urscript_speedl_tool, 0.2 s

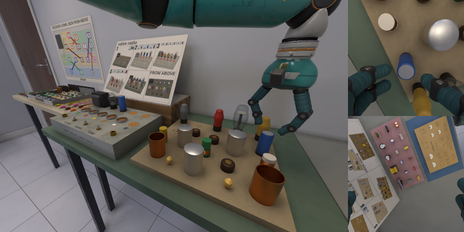R 383 -98 -241, 0 100 0, -66 -1 75, 126, tips 0 -75 146, 12 74 147, -12 74 147. L 243 141 288, 0 100 1, -59 0 80, 37, tips 0 28 145, 12 -27 147, -12 -27 147. Base. Head 49 23. Camera 236, 0 39 92, 100 0 0

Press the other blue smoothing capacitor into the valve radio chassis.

speedl(in_tool([0.000, 0.000, 0.000, 0.00, 0.00, 0.00]), a=5) # right
rq_move(0) # right
set_thumb([0.000, 0.000, 0.000]) # right
set_index([0.000, 0.000, 0.000]) # right
set_middle([0.000, 0.000, 0.000]) # right
speedl(in_tool([0.000, 0.000, 0.000, 0.00, 0.00, 0.00]), a=5) # left
rq_move(180) # left
set_thumb([0.000, 0.000, 0.000]) # left
set_index([0.000, 0.000, 0.000]) # left
set_middle([0.000, 0.000, 0.000]) # left
set_base([0.000, 0.000, 0.00])
set_head([0.00, 0.00])
